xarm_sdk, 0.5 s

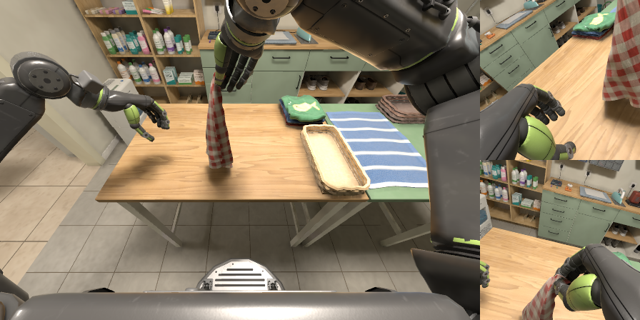R 443 47 327, 13 40 -91, 98 -17 7, 0, tips 15 52 120, 21 59 126, 4 54 125, -12 51 122, -27 53 109. L 463 240 179, -10 -25 -96, -90 44 -3, 42, tips 15 -19 124, 21 -75 125, 4 -75 125, -12 -76 122, -28 -78 109. Base. Head 0 50. Camera 99 2 482, 64 0 -77, 0 -100 0
right.set_servo_cartesian([443.3, 47.2, 327.1, 175.5, -24.3, 82.2])
right.set_gripper_position(0)
right.move_thumb(15.4, 52.0, 119.5)
right.move_index(20.7, 59.1, 126.0)
right.move_middle(3.8, 54.2, 124.7)
right.move_ring(-12.3, 50.6, 121.8)
right.move_little(-27.4, 53.4, 109.0)
left.set_servo_cartesian([463.1, 240.5, 179.3, -178.5, -15.4, -116.8])
left.set_gripper_position(369)
left.move_thumb(15.1, -18.7, 124.4)
left.move_index(20.7, -75.3, 125.4)
left.move_middle(3.9, -75.4, 125.2)
left.move_ring(-12.5, -76.0, 121.8)
left.move_little(-27.9, -77.6, 109.3)
base.move(0.0, 0.0, 0.0)
head.move(-0.1, 50.0)

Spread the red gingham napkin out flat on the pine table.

right.set_servo_cartesian([486.0, 34.2, 297.0, 175.4, -24.4, 82.1])
right.move_thumb(18.9, 70.5, 108.3)
right.move_index(19.7, 38.1, 117.0)
right.move_middle(4.6, 47.6, 121.1)
right.move_ring(-12.3, 50.5, 121.8)
right.move_little(-27.3, 53.3, 109.0)
left.set_servo_cartesian([463.3, 238.6, 179.2, -178.7, -11.6, -117.2])
left.move_thumb(15.3, -18.5, 124.4)
left.move_index(21.1, -75.5, 125.4)
left.move_middle(3.9, -75.5, 125.1)
left.move_little(-27.9, -77.8, 109.3)
base.move(-0.1, 0.2, 0.0)
